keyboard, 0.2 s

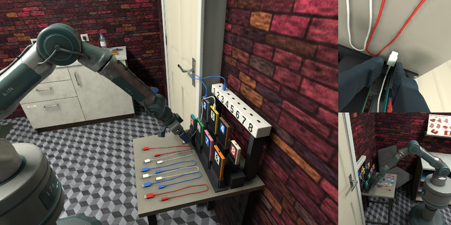R 42 585 728, 47 85 24, -40 -4 92, 23. Base. Camera 1360, -3 52 85, 100 6 0

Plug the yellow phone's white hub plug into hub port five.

> d2 f3 w1 e1 j1
